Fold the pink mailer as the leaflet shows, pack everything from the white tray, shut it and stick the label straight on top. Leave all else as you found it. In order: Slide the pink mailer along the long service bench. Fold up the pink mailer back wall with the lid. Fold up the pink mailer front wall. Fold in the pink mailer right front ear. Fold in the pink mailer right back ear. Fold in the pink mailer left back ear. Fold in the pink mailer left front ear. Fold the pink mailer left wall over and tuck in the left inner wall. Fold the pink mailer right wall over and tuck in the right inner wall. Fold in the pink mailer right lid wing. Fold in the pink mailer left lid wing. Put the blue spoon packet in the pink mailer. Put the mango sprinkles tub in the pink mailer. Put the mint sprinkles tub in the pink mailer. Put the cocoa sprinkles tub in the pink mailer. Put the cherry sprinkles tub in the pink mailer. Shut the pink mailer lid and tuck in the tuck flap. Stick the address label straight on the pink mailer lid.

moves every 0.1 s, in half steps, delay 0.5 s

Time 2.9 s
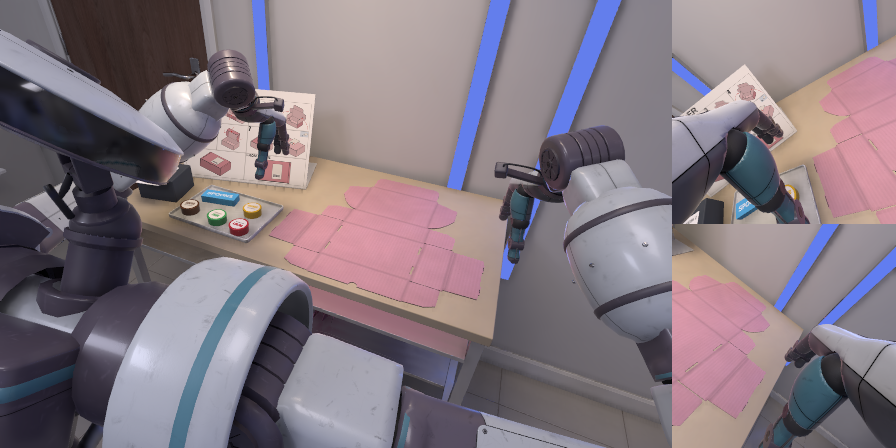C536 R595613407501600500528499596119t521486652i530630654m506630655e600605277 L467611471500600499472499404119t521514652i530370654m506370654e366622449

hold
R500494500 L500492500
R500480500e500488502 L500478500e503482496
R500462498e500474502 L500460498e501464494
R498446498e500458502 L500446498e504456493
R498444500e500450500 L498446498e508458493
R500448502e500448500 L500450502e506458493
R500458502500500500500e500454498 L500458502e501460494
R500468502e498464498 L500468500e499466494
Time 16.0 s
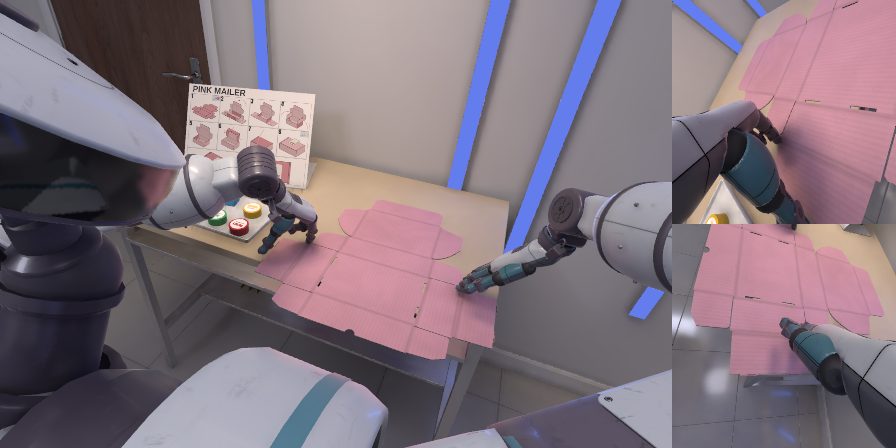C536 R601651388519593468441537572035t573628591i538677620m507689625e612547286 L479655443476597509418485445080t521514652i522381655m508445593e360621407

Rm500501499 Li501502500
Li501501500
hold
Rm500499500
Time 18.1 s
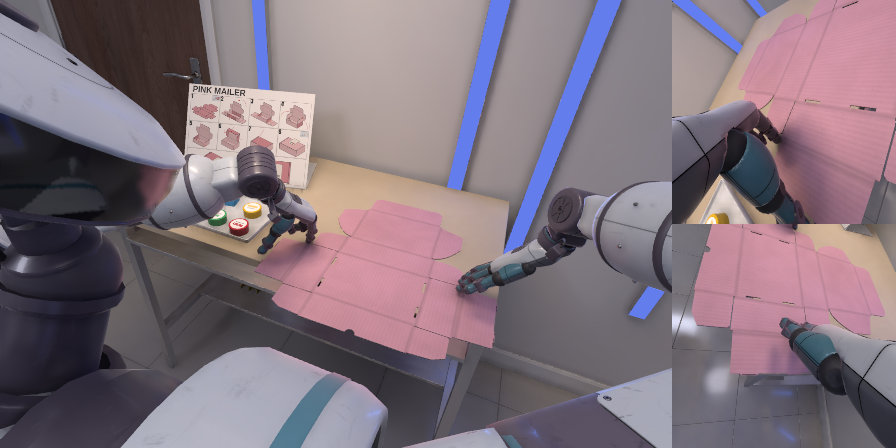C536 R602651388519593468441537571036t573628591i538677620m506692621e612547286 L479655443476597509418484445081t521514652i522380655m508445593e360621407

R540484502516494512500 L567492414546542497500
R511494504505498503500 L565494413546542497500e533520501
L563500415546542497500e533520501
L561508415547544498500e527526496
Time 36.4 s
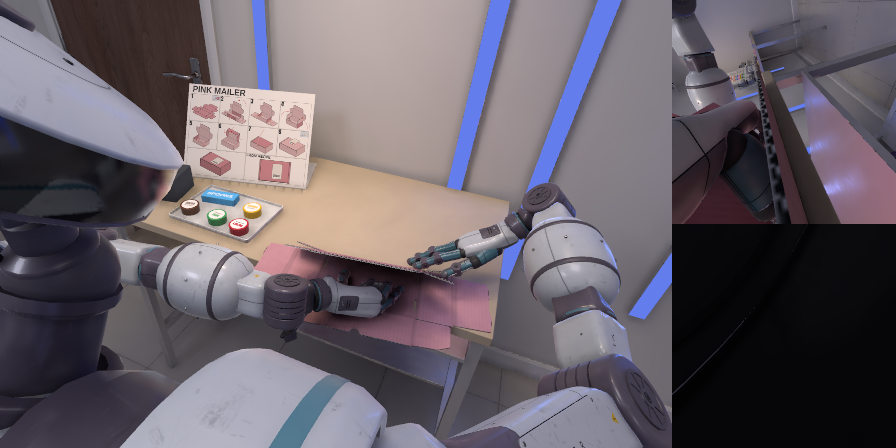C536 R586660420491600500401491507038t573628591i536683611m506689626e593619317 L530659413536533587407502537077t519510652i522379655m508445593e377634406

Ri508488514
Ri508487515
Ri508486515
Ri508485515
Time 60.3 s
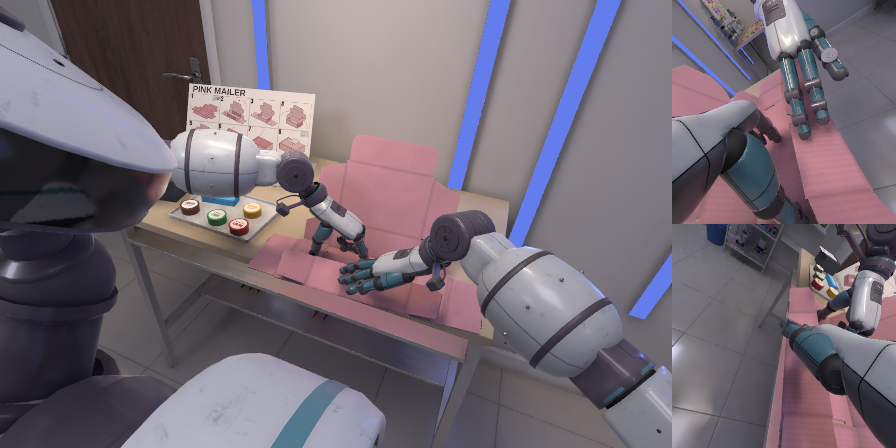C536 R539655393509600498420508560038t573628591i537678619m508694620e609611284 L512657430502600501402501520077t522509652i523379655m508445593e376587422

Rm478464528
Rm478464528
Rm478463529 Li501503501
Rm478462529 Li501504502
Li501505502
Li501504501
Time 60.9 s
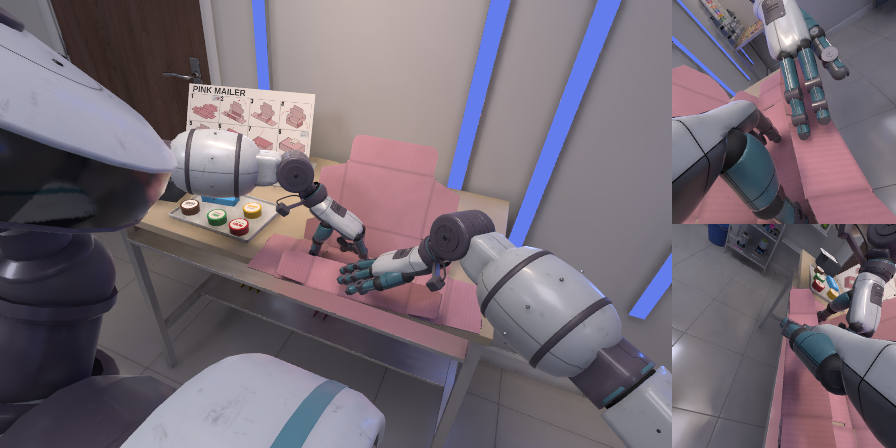C536 R539655393509600499420508559037t573628591i537678619m506693621e608611284 L512657430501600501402501521077t522509652i522378655m508445593e376587422

Li501502500
Rm479462528 Lt504498500
Li501503501
Rm479461528 Li502502501
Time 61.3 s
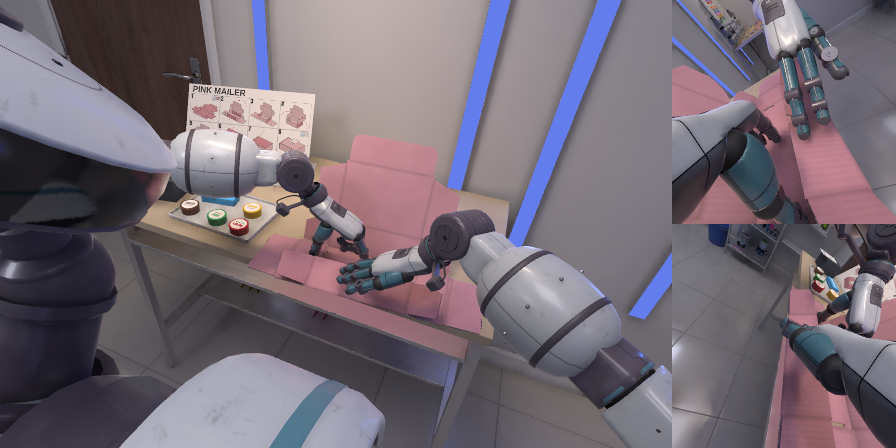C536 R539655393509600499420508559037t573628591i537678619m506692623e608611284 L512657430501600501402501521077t522509652i522379655m508445593e377587422

Li502503501
Li502504501
hold
Rm480462527 Li501505502
Li501506502
Li501505501
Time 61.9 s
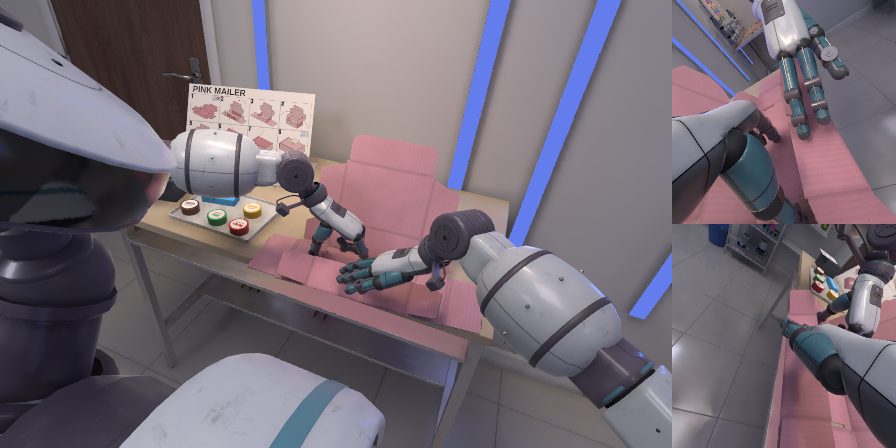C536 R538654394509600499420508559036t573628591i537678619m506691623e608611284 L512657430501600501402501521077t522509652i522378655m508445593e377587422

Li501503500
R513538507 Li501502500
R506510511466522477500
R500488510470524479500 Li501504501
R502490500480522488500 Li502504501
R507502485492520500500m484468519 Li502505502
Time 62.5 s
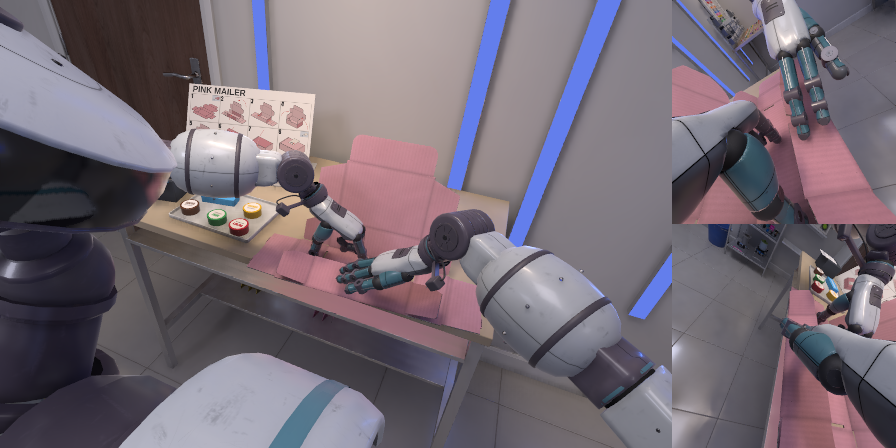C536 R538654394509600500420508559036t573628591i537678619m506691624e608611284 L512657430502600501402501521077t522509652i522379655m508445593e377587422

R506516471502516511500m487476512 Li502506502
R500520463507512516500m494489506 Li502505501
R491522457508508518500m500500501
R485518454509506516500m504508497e510486422 Li502503501
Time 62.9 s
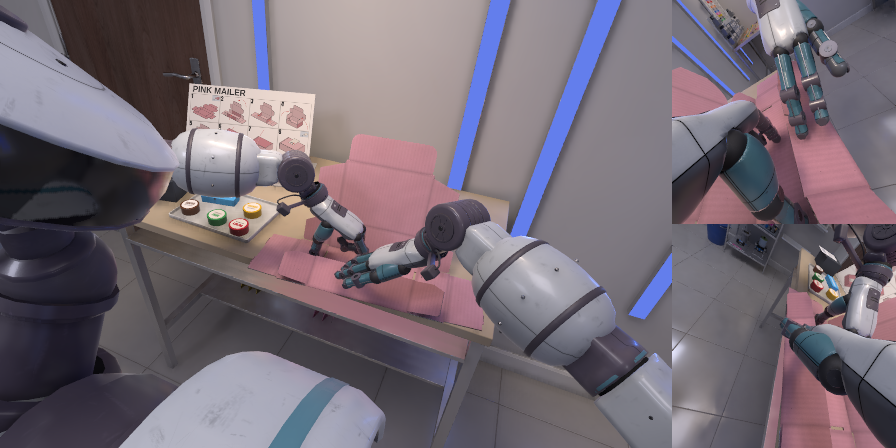C536 R537650394511599496421511560032t573628591i537678619m503683633e608610288 L512657430501600501402501521076t523508652i521378654m508445593e377587422

R483516454508504512500m505511495 Li502505501
R484516458506502509500m506511494
R485522462505500507500m506511493 Li502504501
R488524469503500507500m509516487 Li502506502
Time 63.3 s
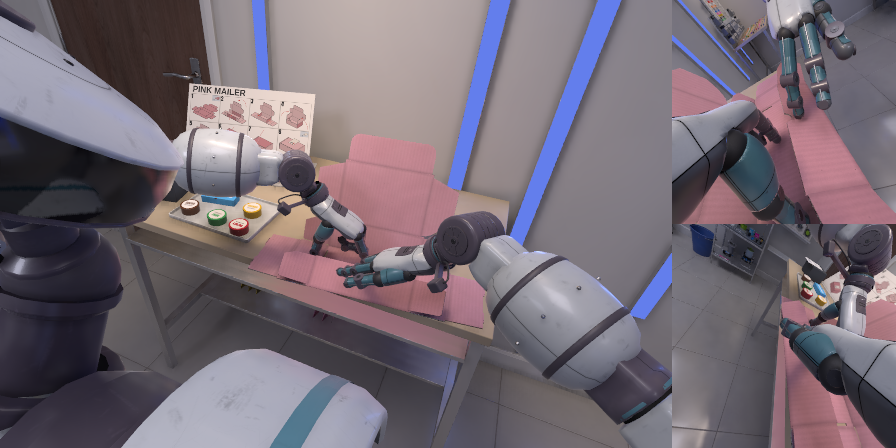C536 R536650389500600502424499565019t573628591i537678619m487657649e610610275 L512657430501600500402501521076t523509652i522379655m508445593e377587422

R493516484501500504500m510515487 Li502507502
Rm509512488 Li502505501
Rm505506493
R500502502500500500500
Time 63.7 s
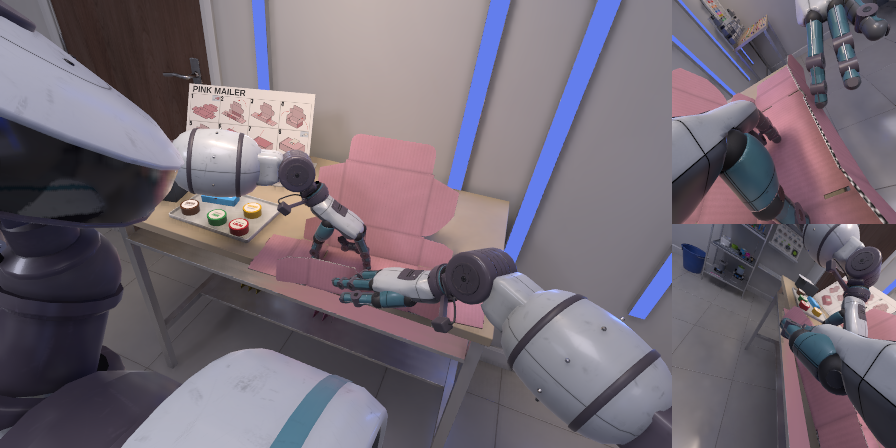C536 R532653380490599510426486566025t573628591i537678619m492669644e612608261 L512657430501600500402501520076t523509652i522379655m508445593e377587422

Li502507502
R502502500 Li502508502
hold
Li502506501
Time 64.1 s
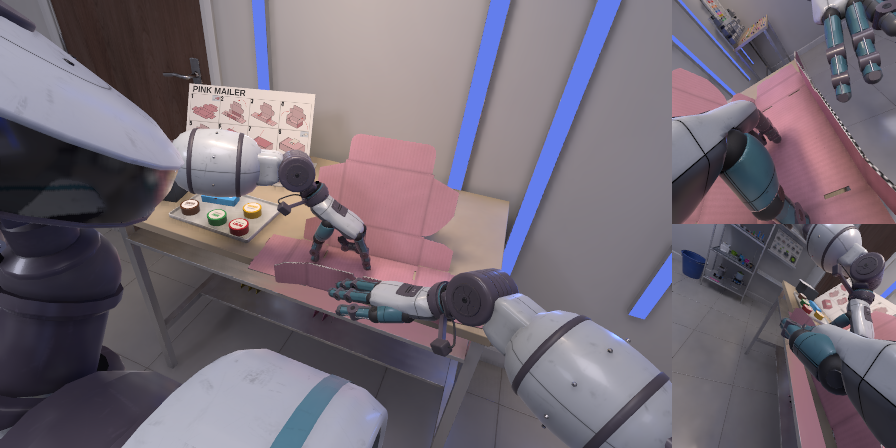C536 R530656375487599512427483566034t573628591i537678619m504687629e612607255 L512657430501600500402501520076t523509652i522379655m508445593e377587422

hold
Li502507502
Li502507502
hold
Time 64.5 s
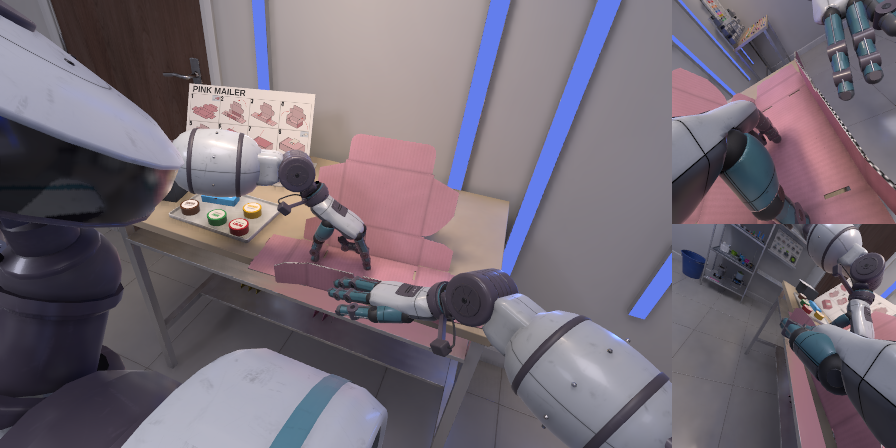C536 R530656375487599512427483566035t572628591i537678619m506689626e612607255 L512657430501600500402501520076t523509652i522379655m508445593e377587422

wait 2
R538508485 L496524499
R574514468 L496522499i502506501
R590516460
R590516460498500500500 L496522497
R590506468493498492500 Li501508502
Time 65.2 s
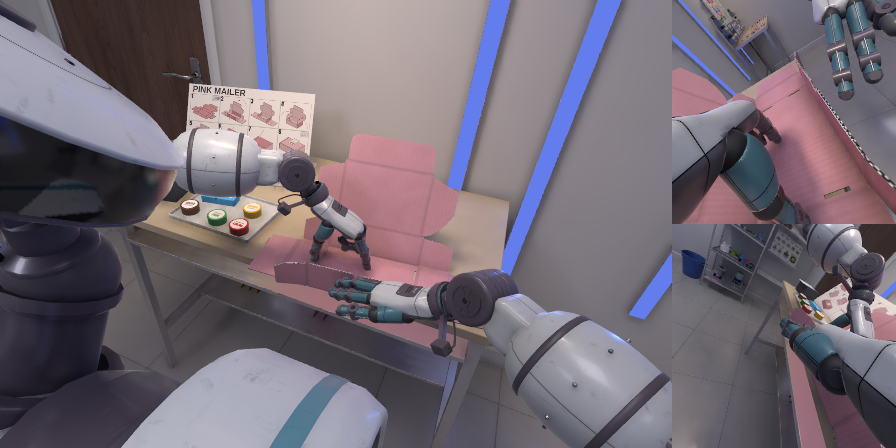C536 R530656375487599512427483566035t572628591i537678619m506689626e612607255 L512657430501600500402501520076t523509652i522379655m508445593e377587422

R589496474489494485500 Li502507502
R585484483482488478500 Li502508502
R586472491476486468500e508492530 Li502507501
R582464499473486464500
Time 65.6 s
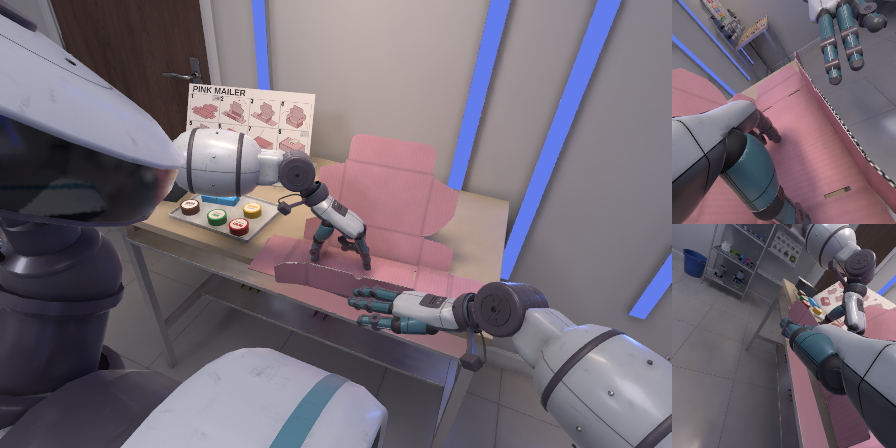C536 R543658369487598512427483566035t573628591i537678619m506689626e612600245 L512657430501600500402501520076t524509652i522379655m508445593e377587422

R575460503471484463500
R568462508471484463500
R563462513473486464500
R539464529483492476500 Li502508502
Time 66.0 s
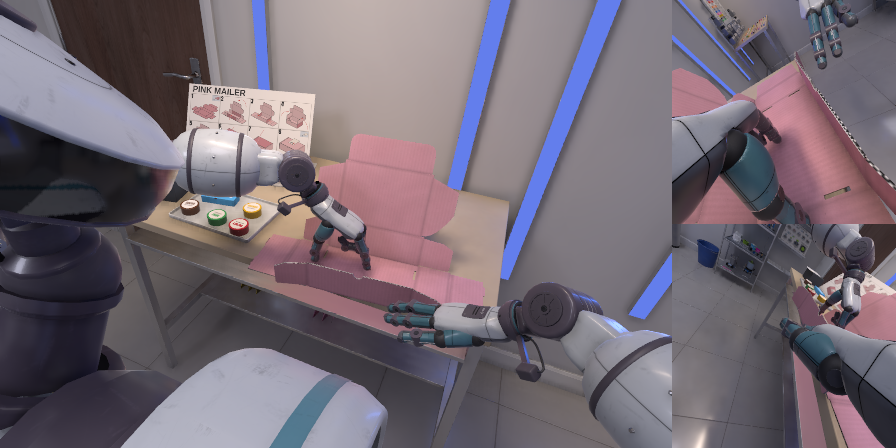C536 R562657363496600505423494563035t573628591i537678619m506689626e613593239 L512657430502600500402501520076t523509652i522379655m508445593e376587422

R516466548492496488500 Li502509502
R514480562497496495500
R520492570498492498500m500500501
R517500577498488498500m500500501
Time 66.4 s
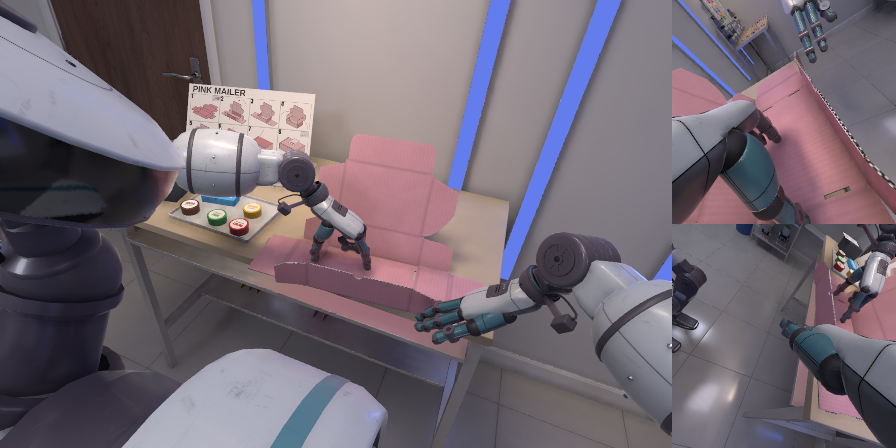C536 R577650361518598490418521554035t573628591i537678619m506689626e614594250 L512657430501600500402501520076t523509652i522379655m508445593e377587422

R506502579500488498500m499500500e489514583
R492504578500484498500m498501499e487510581
R480508577500480498500m497502498
R472514578500476500500m497502498
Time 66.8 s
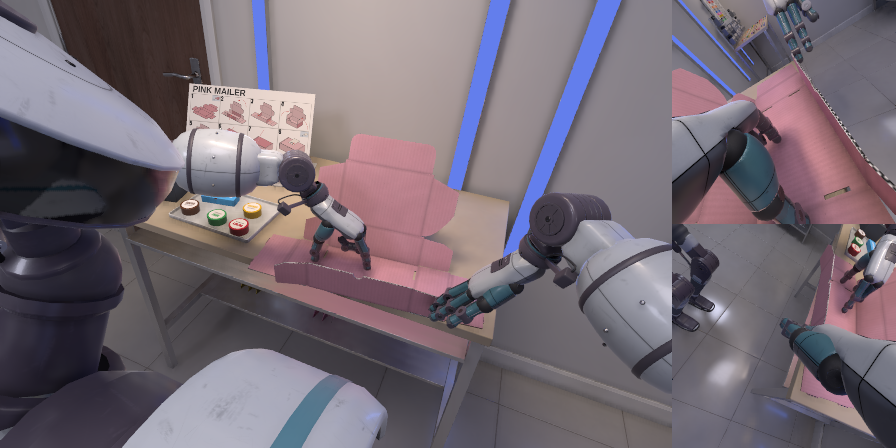C536 R586642369532593482419537545035t573628591i537678619m506689626e614598264 L512657430502600500402501520076t523509652i522379655m508445593e377587422

R467518579502474500500m498502497
R460520575502474498500
R453522568500474498500m499502497
R451520551500476498500i500499500m500500499
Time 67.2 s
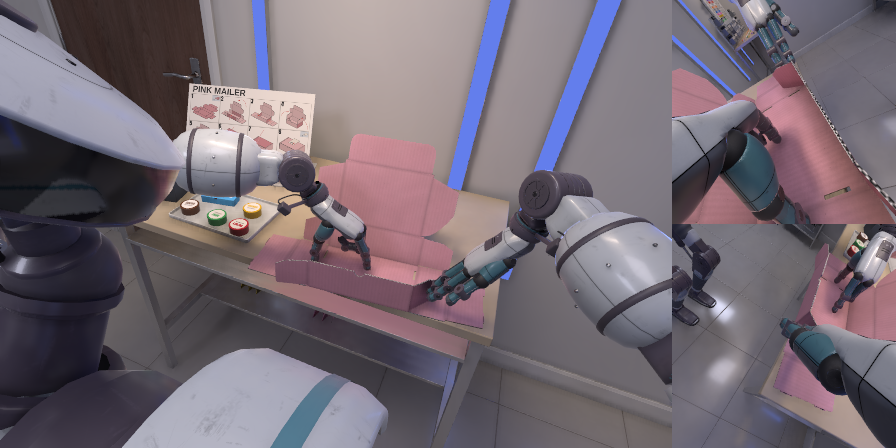C536 R588642385534593485415538536035t573628591i537678619m508688627e612601281 L513657430502600500402502520076t523509652i522379655m508445593e376587422

R453520531500478500500i500500499m501499501
R458516514502480500500i500500499
R466514505502482500500i501503496
R477510503500486500500t499500500 Li501508502
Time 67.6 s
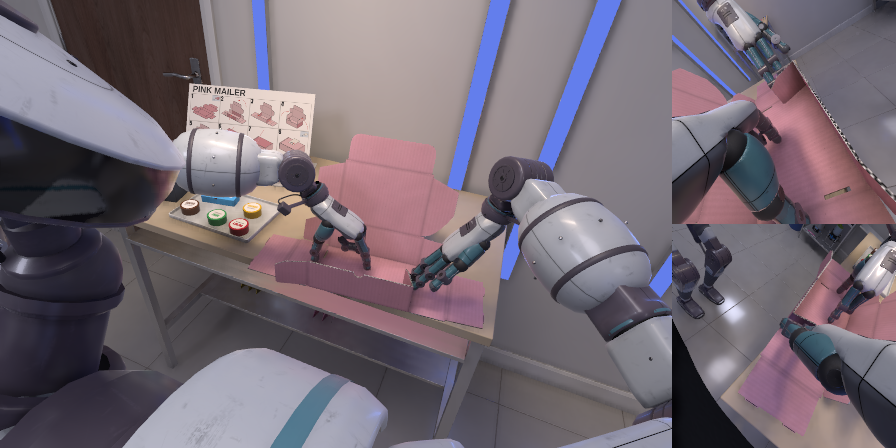C536 R581645402536593492409537520035t573628591i537678620m505690625e606605299 L513657430502600500402502520076t523509652i522379655m508445593e376587422

R485506505500488500500i501504494
R493504505t499501500i501504493e499494504
R502504502500500500500t501500500i501504493
R520504500500512500500t499500500i501504492
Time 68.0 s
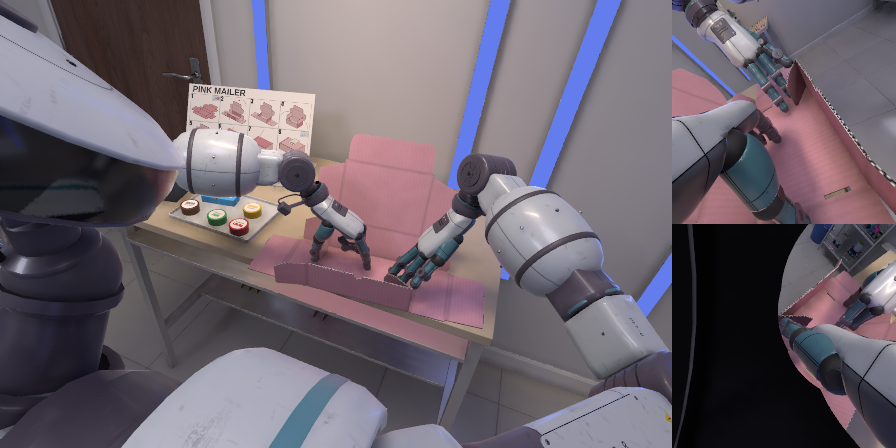C536 R571648409537593498407538504034t573628591i537674624m506690625e602608309 L513657430502600500402502520076t524509652i522379655m508445593e376587422

R540504496500522500500t500500501i501505491
R555498483500528500500i501505491
R558494465500528500500t501500500i501502493 Li501507501
R551490451500526500500i501500497
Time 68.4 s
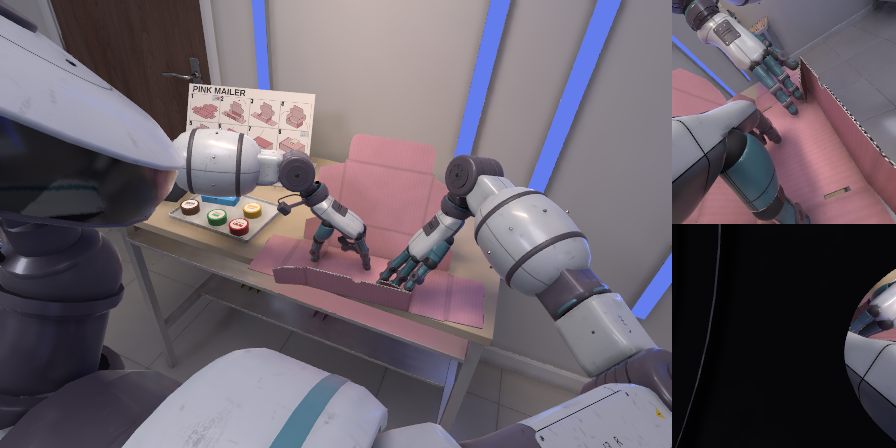C536 R567650410538593501407538497033t572628591i537674624m506690625e601608311 L512657430502600500402502521076t523509652i522380655m508445593e376587422

R542490443500522500500i500499502
R532492443498520500500i500499506 Li502508502
R531494451498518500500i499498507e520484443 Li502507502
R555500489500512500500i499498504e512486474
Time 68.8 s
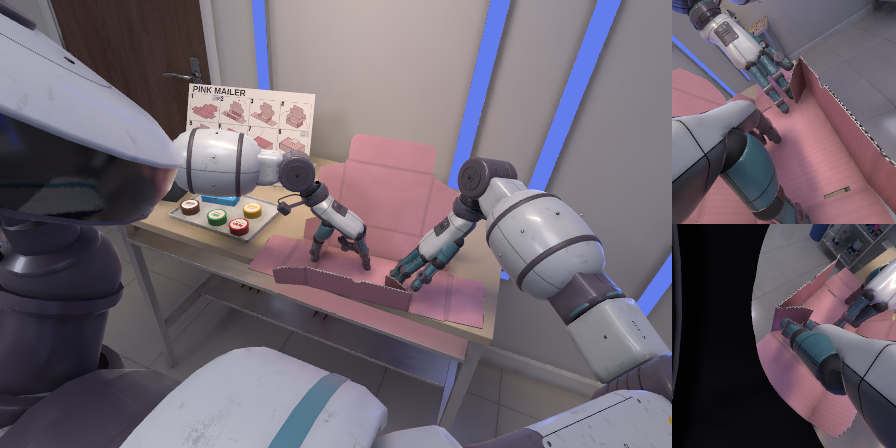C536 R575650408538593496408538510036t572628592i538679615m506690625e603608307 L512657430502600500402502521076t523509652i522380655m508445593e377587422

R586506528500504502500i499498503e500490510
R600512549500498508500i500499501
R591514552502496511500
R557512532 Li501506501
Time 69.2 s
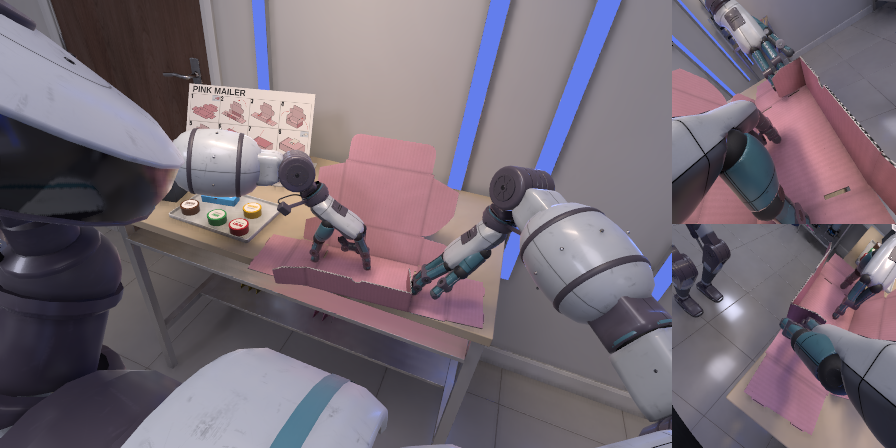C536 R584647396537592490411538526036t573628592i538680614m506690625e608606293 L512657430502600500402502521076t523509652i522380655m508445593e377587422

R519506514
Li501505501
hold
hold
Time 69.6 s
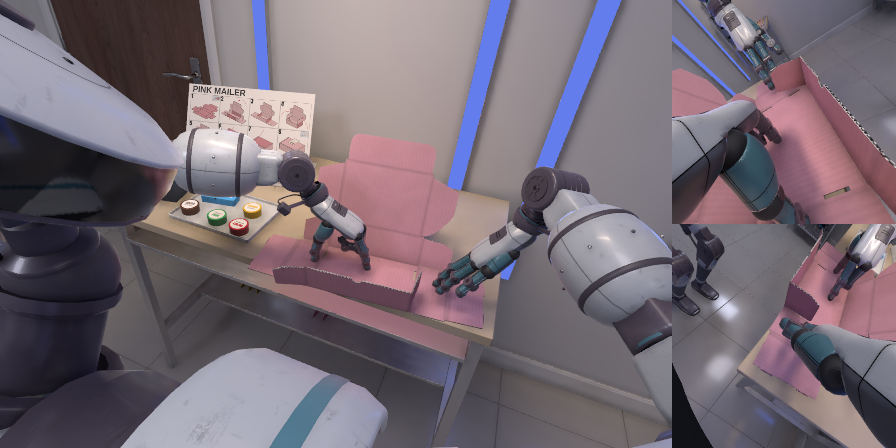C536 R599648398533594488411535530035t573628592i537677619m506690625e609604293 L512657430502600500402502521076t523509652i522380655m508445593e376587422

R527524528506496520500
R550542553510490539500
R552550564512490541500
R538544565511492535500
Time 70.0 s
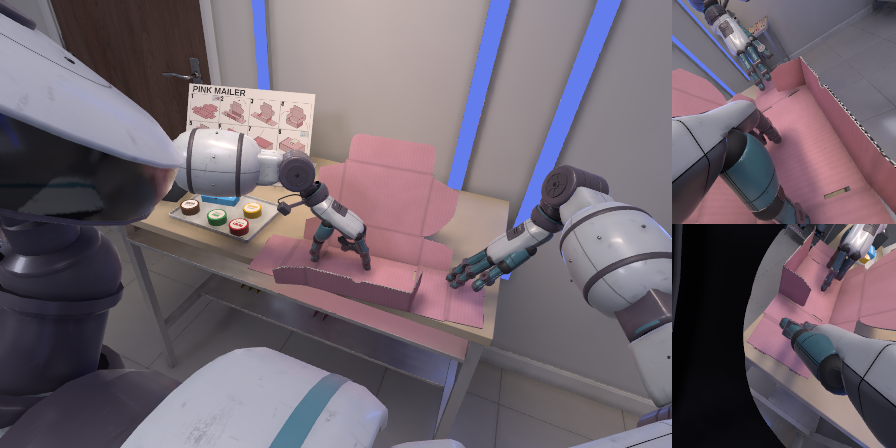C536 R606649402531594489410533529035t573628592i538677619m506690625e608604296 L512657430502600500402502521076t523509652i522380655m508445593e377587422

R528534563509492526500
R517522565505496515500
R510512570
R506508571500500498500
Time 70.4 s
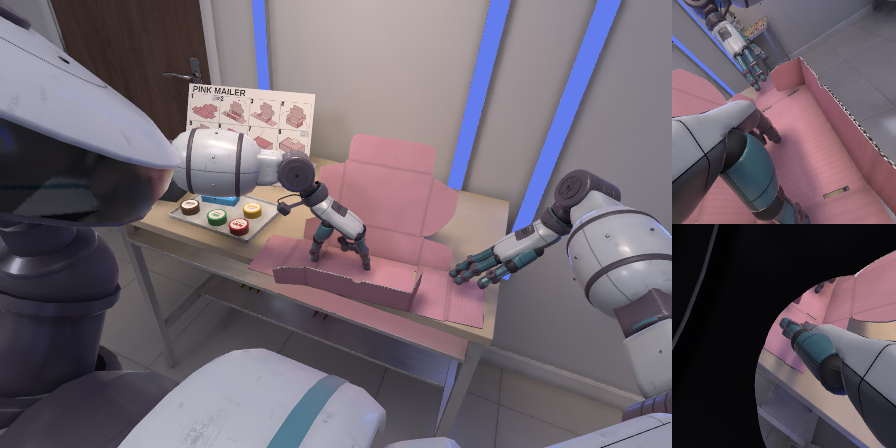C536 R611653408518598494406519527035t573628592i538677619m506690625e605606302 L512657430501600500402501521076t523509652i522379655m508445593e377587422

R480506567
R444506562
R439504538e499518496 Li501504501
R458502507
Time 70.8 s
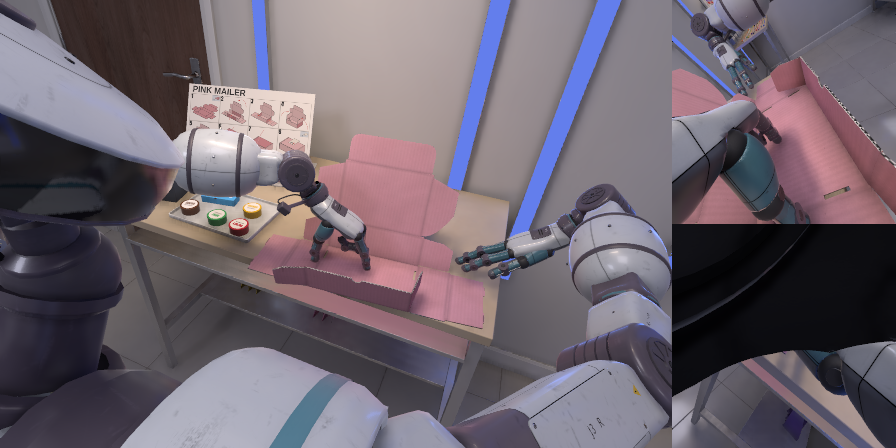C536 R617660421496600500403496523035t573628592i538677619m506690625e595607323 L512657430502600500402502521076t523509652i522380655m508445593e376587422

R477492473502502500500
R483480445502506502500
R479474432502508502500
R468474436502510502500e552524398
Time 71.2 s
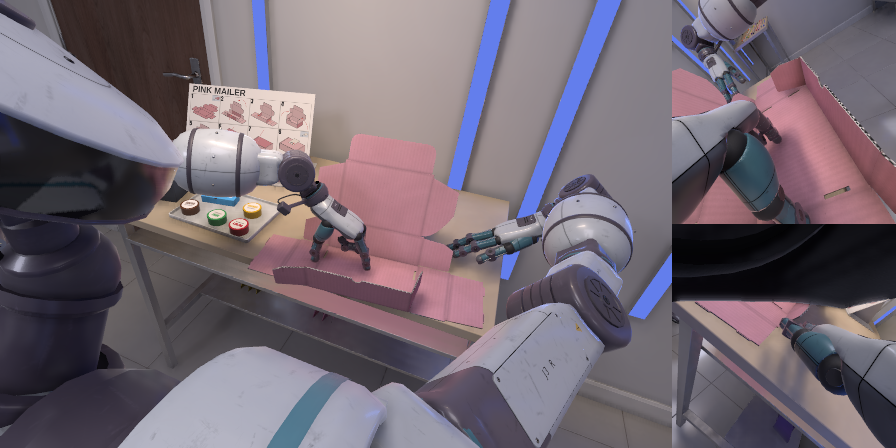C536 R612661434496600500403496523035t573628592i538677619m506690625e584601340 L512657430502600500402502521076t524509652i522380655m508445593e377587422

R454474437498512500500e545516401
R445472431497516495500e542510396
R433464429493520486500e538494404 Li501503501
R426450433486522470500i502502498
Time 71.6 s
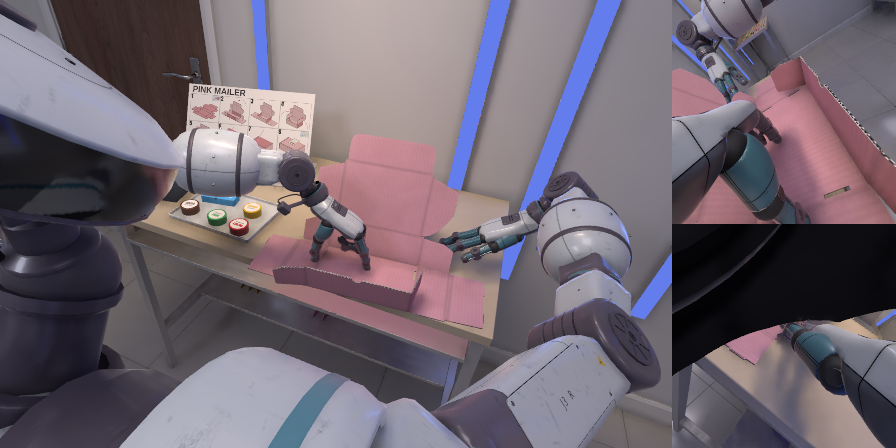C536 R605658430498600500403498525035t573628592i537677619m506690625e592608326 L512657430501600500402501521076t524509652i522379655m508445593e376587422

R417450456479522463500i501501499m502501499
R419460485479522463500m502502498
R429480508481522474500i499499501 Li501502500
R442500514488522487500m501503497 Li501501500
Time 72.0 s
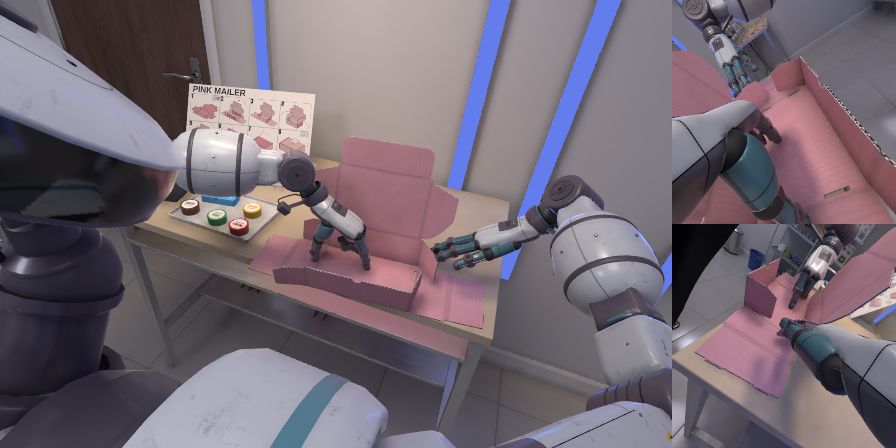C536 R595653416502600500406502534034t573628592i536676621m506690625e603612304 L512657430501600500402501521076t524509652i522380655m508445593e376587422

R458516516495520495500
R468520516498516500500m500502498
R476518515500512502500
R483514515500510500500 Li501503501
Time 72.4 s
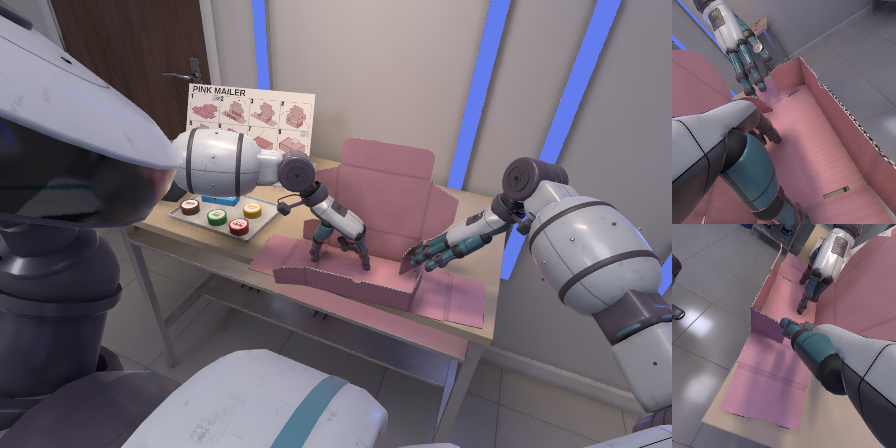C536 R580643405526595486418530548034t573628592i538678619m506688628e607606298 L512657430501600500402501521076t523508652i522380655m508445593e377587422

R492510511500508500500
Rm499500499
R512500492500494500500m499500500 Li501502500
R527498477500482500500m498500500 Li500502500
